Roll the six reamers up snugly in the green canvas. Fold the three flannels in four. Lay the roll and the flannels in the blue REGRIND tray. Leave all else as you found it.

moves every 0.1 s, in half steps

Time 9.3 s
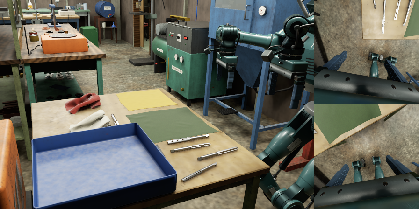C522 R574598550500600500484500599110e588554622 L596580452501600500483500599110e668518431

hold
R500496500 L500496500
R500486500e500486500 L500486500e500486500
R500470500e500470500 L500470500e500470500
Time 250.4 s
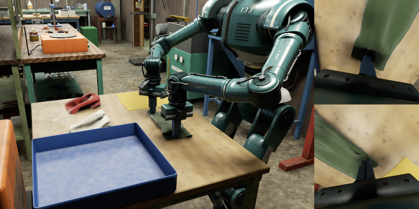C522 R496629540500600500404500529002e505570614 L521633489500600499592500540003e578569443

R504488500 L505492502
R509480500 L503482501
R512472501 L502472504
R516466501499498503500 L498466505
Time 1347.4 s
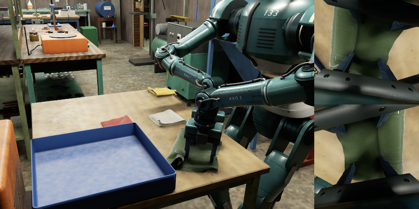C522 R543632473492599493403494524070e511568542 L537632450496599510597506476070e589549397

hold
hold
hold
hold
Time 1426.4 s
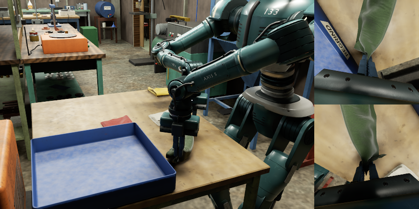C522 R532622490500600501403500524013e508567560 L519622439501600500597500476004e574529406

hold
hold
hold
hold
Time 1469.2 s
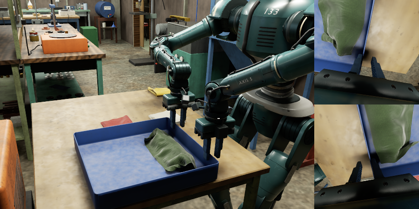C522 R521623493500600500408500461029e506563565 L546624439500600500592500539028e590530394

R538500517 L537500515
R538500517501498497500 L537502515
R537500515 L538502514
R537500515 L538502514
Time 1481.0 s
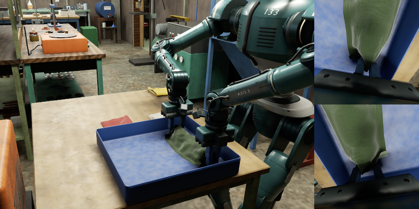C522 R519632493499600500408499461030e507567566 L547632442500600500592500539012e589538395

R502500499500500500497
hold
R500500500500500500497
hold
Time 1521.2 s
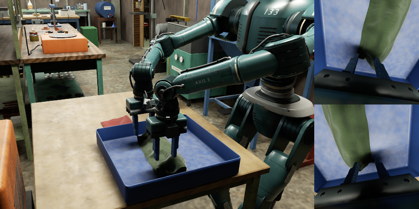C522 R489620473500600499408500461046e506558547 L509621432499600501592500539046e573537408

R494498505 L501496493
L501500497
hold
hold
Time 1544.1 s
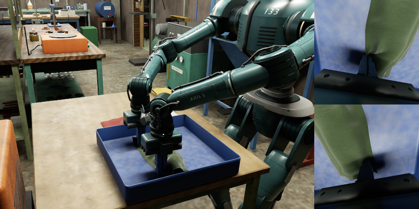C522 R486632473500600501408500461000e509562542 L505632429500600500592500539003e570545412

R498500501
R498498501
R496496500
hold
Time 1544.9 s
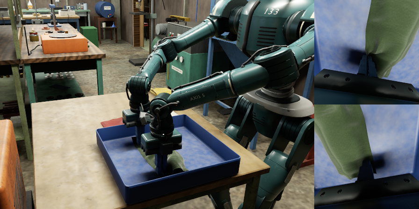C522 R486631473500600500408501461000e509562542 L505632429500600500592500539003e570545412

hold
hold
hold
R500502500
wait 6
R496500497500500500535
R494500496
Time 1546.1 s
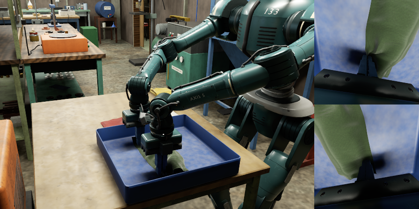C522 R486631473500600500408501461004e509562542 L505632429500600500592500539003e570545412

R491500496
R489500496501500497500
R487498496
R488498495501502497500
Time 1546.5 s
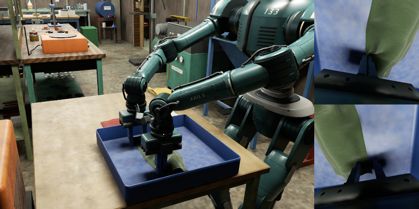C522 R484631472502600501408502461035e509561540 L505632429500600500592500539003e570545412

R491500496
R493502499
R496504500
R498504501
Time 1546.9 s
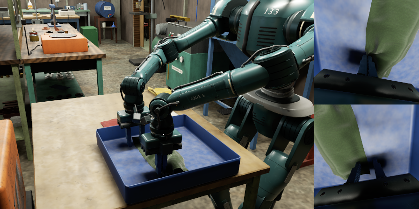C522 R482631472502600501408503462035e510561538 L505632429500600500592500539003e570545412

R500504500
R498504501
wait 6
R500502500
R500504500
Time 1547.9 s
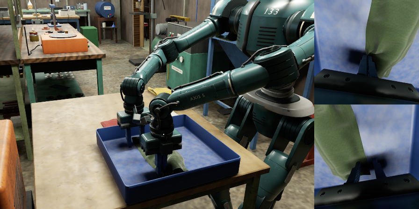C522 R482632472502600501408502462035e510561538 L505632429500600500592500539003e570545412

R500506500
R500506500
hold
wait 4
R500506500500500500497
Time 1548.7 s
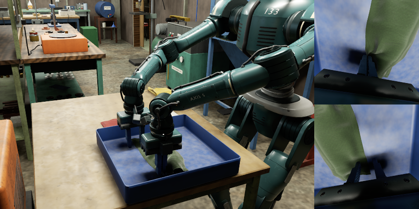C522 R482632472502600501408503461035e510562538 L505632429500600500592500539003e570545412

hold
R503506501
R503506501500500500497
hold
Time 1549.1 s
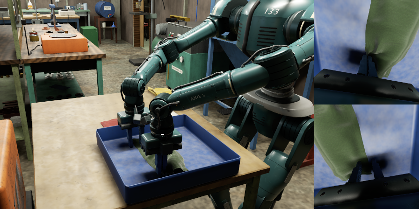C522 R482632472503600501408503461029e510562538 L505632429500600500592500539003e570545412

R501506502500500500497
R504506503
R504506503501500502497
hold
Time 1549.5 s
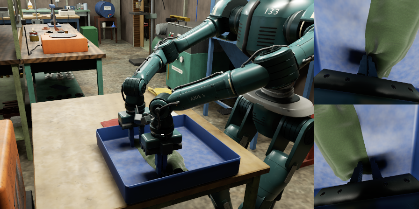C522 R483632472502600501408502461023e510562539 L505632429500600500592500539003e570545412

R501506502498500501497
hold
R501506502501500502497
R504506503
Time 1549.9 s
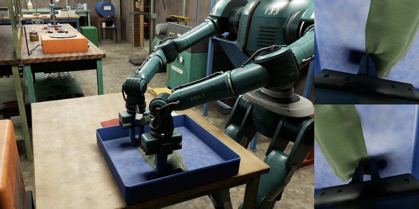C522 R483632472502600501408502461017e510562540 L505632429500600500592500539003e570545412

R502506504501500502497
R502506504
R501506502500500500497
R502508504
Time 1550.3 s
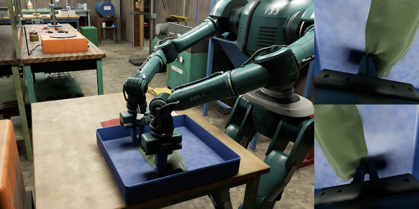C522 R484632472501600501408502461013e509562540 L505632429500600500592500539003e570545412

R502508504500500500497
R502506504
R501506502499500503497
R501506502
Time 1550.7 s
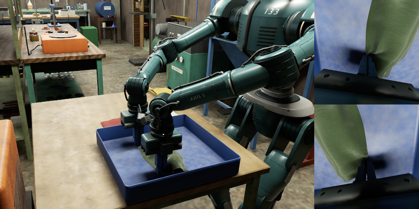C522 R484632473501600500408500461005e509562541 L505632429500600500592500539003e570545412

R501508502500500500497
R501506502
hold
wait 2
R499506503501500502507
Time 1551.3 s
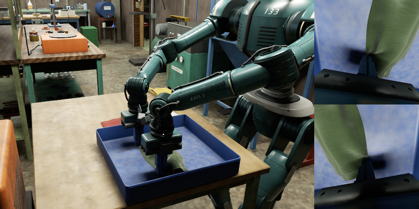C522 R485632473501600500408501461002e509563542 L505632429500600500592500539003e570545412

hold
hold
hold
hold
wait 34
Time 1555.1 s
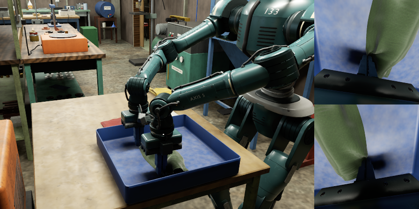C522 R485632473500600500408500461002e509563542 L505632429500600500592500539003e570545412

hold
hold
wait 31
R499504503500500500504 L502504499500500500497
R501502502 L502500499
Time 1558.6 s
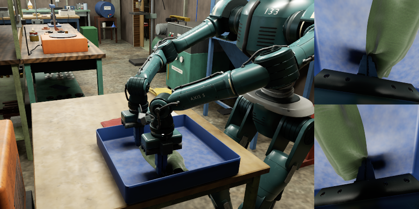C522 R485632473500600500408500461002e509563542 L505632429500600500592500539002e570545412

R504492503 L504490500
R507482505502500499500 L507478501500498500504
R510468506 L510468502
R514464506 L513464503
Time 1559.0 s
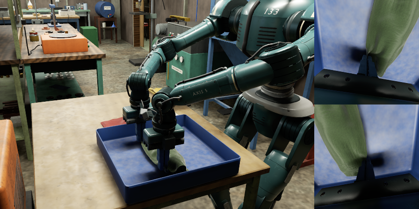C522 R487627474500600500408500460002e508562544 L507627430499600500592500540002e572542410

R517462507 L516462505499500498500
R520464508 L518462509
R522466509 L522466509
R523468511 L525470510
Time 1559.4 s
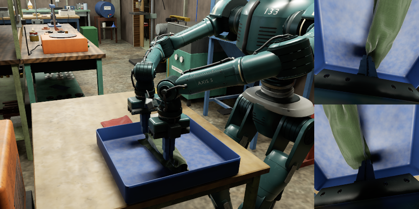C522 R491619476500600500408500461002e506559548 L511620432500600500592500539002e575537406

R528470511 L528472511e514474484
R529472512 L529472512
R531476513 L530474512500500500500
R531478513 L533478512
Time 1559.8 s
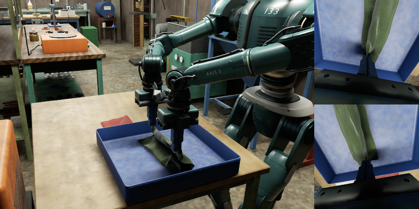C522 R497613478500600500408500461002e505558552 L518614434500600500592500539002e578532402

R534482514 L535482512
R537486515 L536486513
R539490516 L537490515
R539492516 L537492515
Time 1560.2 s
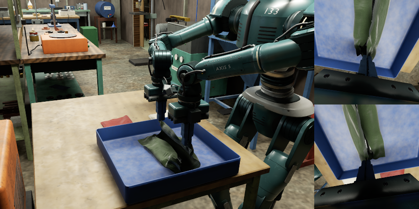C522 R504611481500600500408500461002e504558556 L524611437500600500592500539002e582530399

R537498515 L537496515
R537502515e501506506 L537502515e513492491
R537508515e499502512 L537510515e512494492
R535512516 L537514515
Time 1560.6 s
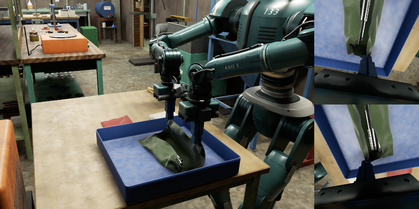C522 R513611485500600500408500461002e504560558 L533612441500600500592500539002e585529397

R531512513 L531512513
R526512512 L525512510
R516508505 L516508505
R508504503 L508504503
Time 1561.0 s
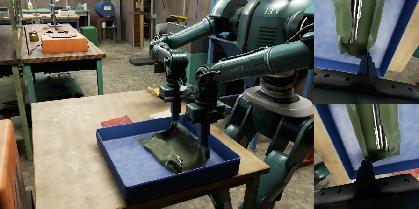C522 R517613487501600500408501461002e505561560 L538614443500600500592500539002e587530396

L503502501
hold
L500500500
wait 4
L500498500
R500498500
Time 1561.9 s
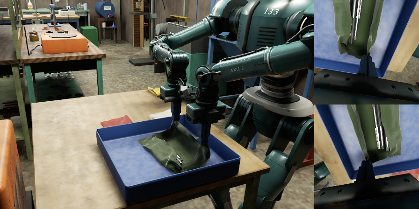C522 R518613487501600500408501461002e505561560 L538614443500600500592500539002e587530396

hold
hold
hold
R497500499
R496496497 L497496499
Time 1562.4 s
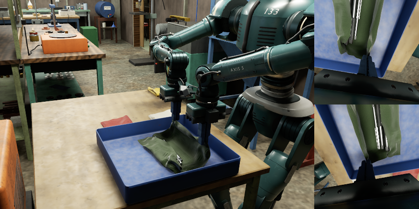C522 R518613487501600500408501461002e505561560 L538614443500600500592500539002e587530396

R493488495 L492488497
R487480491 L485480496
R479474488 L477474494
R475472486501502502500 L473472491
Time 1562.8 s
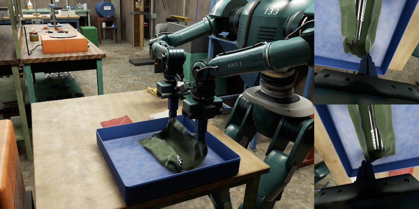C522 R515609485501600500408501461002e504559559 L535610442500600500592500539002e587528396

R470476484 L468474489
R467480483498500501500 L466480490
R464486482 L462486488
R462490481 L460490487
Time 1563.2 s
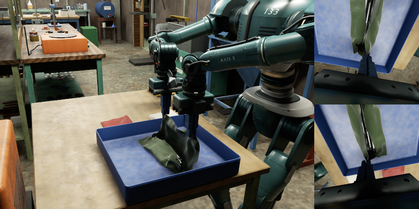C522 R507605481500600500408500461002e503556556 L527605439500600500592500539002e584527398

R462494481 L459496485e480496514
R462500481 L459500485
R460506482 L460504487
R460510482 L462512488
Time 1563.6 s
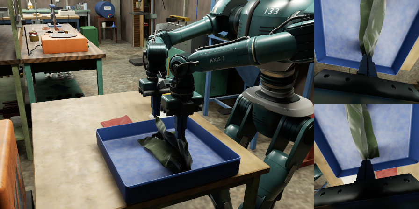C522 R499605477500600500408500461002e503555552 L518605436500600500592500539002e580527401

R462514481 L462516486
R464518482 L462518486
R465522484 L462520488
R468524485 L465524488
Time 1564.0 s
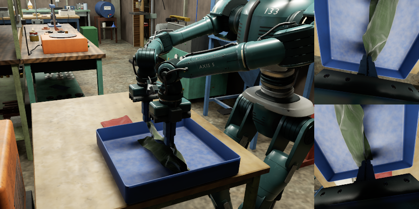C522 R491609473500600500408500461002e504555547 L510610433500600500592500539002e575531405

R470528486 L470528488
R473532487 L473532491
R474534488 L475536490
R479536488 L476536492
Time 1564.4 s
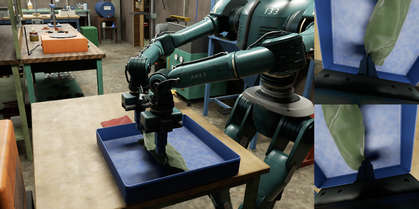C522 R486615471500600500408500461002e506556543 L505616431500600500592500539002e571536409

R481538489 L479538495
R485538492 L484538495e486518521
R488534495 L487536497
R491528496 L492528497
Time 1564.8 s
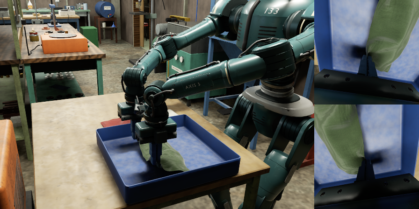C522 R482623469500600500408500461002e509558538 L501624429500600500592500539002e568541413

R496520497 L496518500
R499510498 L497508499
hold
hold
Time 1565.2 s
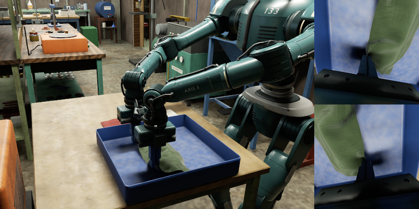C522 R482626469500600500408500461002e510559537 L501626429500600500592500539002e568543415

hold
hold
hold
hold
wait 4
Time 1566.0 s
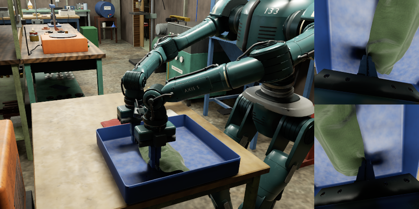C522 R482626469500600500408500461002e509559537 L501626429500600500592500539002e568542415

hold
hold
hold
hold
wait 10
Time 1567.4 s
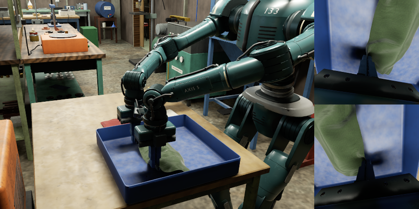C522 R482626469500600500408500461002e509559537 L501626429500600500592500539002e568542415

hold
hold
hold
hold
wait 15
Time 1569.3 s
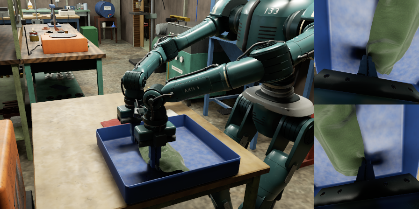C522 R482626469500600500408500461002e509559537 L501626429500600500592500539002e568542415

hold
hold
hold
hold
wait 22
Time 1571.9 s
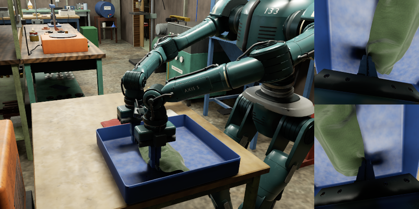C522 R482626469500600500408500461002e509559537 L501626429500600500592500539002e568542415

hold
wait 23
R498502501 L499502498
R498506501 L499506498502500499500
R498512501 L498512496
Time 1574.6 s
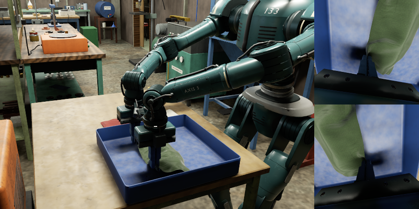C522 R482626469500600500408500461002e510560537 L500627429500600500592500539002e568543415

R496514502 L497516495
R495516503 L497516495
R495516503 L498516496
R498514501 L498514496
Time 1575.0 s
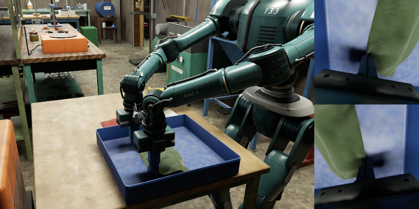C522 R481629469500600500408500461002e510561537 L500630428500600500592500539002e567545416

R500508500 L499508498
R500504500
L500502500
hold
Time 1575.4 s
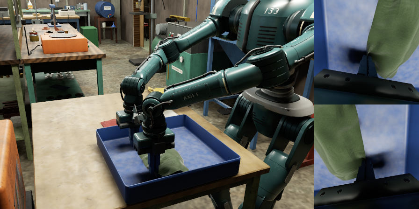C522 R481630469500600500408500461002e511561536 L500631428500600500592500539002e567546417

L500500500500502500500
hold
L499500498500500500500
hold
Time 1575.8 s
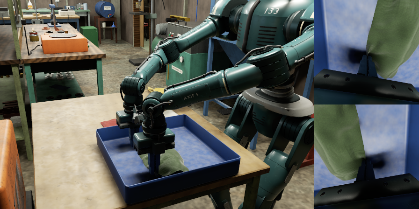C522 R481630469500600500408500461002e511561536 L500631428500600500592500539002e567546416

L500500500
hold
R500500500500500500520 L500500500500500500520
hold
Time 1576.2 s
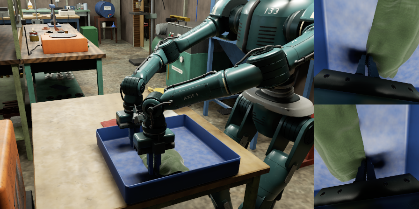C522 R481630469500600500408500461004e511561536 L500631428500600500592500539009e567546416

L500500500
hold
hold
hold
R499498503 L500498500
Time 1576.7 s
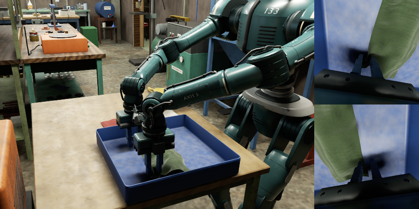C522 R481630469500600500408500461022e511561536 L500631428500600500592500539022e567546416

R499494503 L501492502
R501488502502498499500 L501488502
R501482502 L502482499
R500478500500500500500 L501480497
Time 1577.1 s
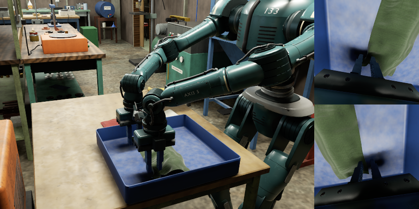C522 R481628470500600501408500460022e510560537 L500629428500600500592500539022e568545415

R499480503 L502480499
R499486503 L503486501
hold
hold
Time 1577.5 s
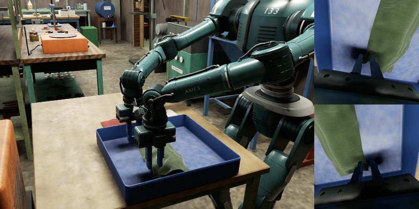C522 R481625470500600500408500461022e509559538 L501626428500600500592500539022e568543414

L500500500
hold
R500500500500500500524 L500500500500500500526
R503498501 L501498502
R504496503 L505496502
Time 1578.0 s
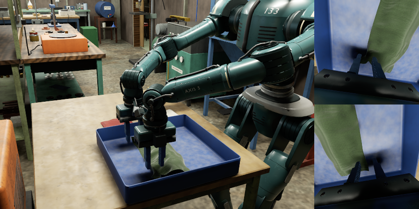C522 R481625470500600500408500460039e509559538 L501625428500600500592500539036e568543414

R507490510 L513490503
R513486516 L521486501498498501500
R516484519e485494532 L527482504e516476479
R519484520 L530482505
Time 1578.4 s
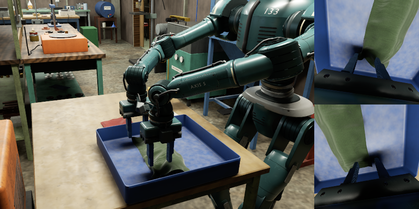C522 R484622473500600500408500461046e507559543 L505622429500600500592500539048e571540410

R519488520 L530488507
R519494520 L532496506
R518500518499500498500 L531500509
R514504515 L527502509
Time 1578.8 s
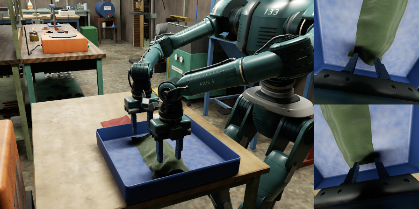C522 R488621478500600500408500461046e505559549 L512621431500600500592500539048e575537406

R509504509 L518502504
R504502504 L510502502
L504502500
hold
